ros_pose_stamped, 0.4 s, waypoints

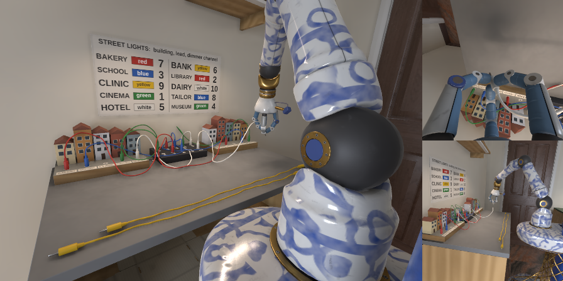R 476 -343 127, 16 -23 -96, 45 88 -13, 8, tips 0 -12 140, 12 4 132, -11 2 133. Base. Camera -41 297 279, 79 -57 -25, -57 -82 4
pose: {position: {x: 0.4762, y: -0.3428, z: 0.1265}, orientation: {x: 0.223, y: 0.965, z: -0.094, w: 0.103}}
gripper: {position: 0.0080}
thumb: {thumb_x: 0.0000, thumb_y: -0.0118, thumb_z: 0.1403}
index: {index_x: 0.0120, index_y: 0.0040, index_z: 0.1319}
middle: {middle_x: -0.0114, middle_y: 0.0022, middle_z: 0.1325}
base: {forward: 0.0000, left: 0.0000, turn_left: 0.000}

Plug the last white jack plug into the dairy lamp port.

pose: {position: {x: 0.5574, y: -0.3437, z: 0.1350}, orientation: {x: 0.450, y: 0.880, z: -0.018, w: 0.150}}
gripper: {position: 0.0000}
thumb: {thumb_x: 0.0000, thumb_y: -0.0070, thumb_z: 0.1383}
index: {index_x: -0.0033, index_y: -0.0016, index_z: 0.1204}
middle: {middle_x: 0.0049, middle_y: -0.0019, middle_z: 0.1201}
base: {forward: 0.0000, left: 0.0002, turn_left: 0.000}
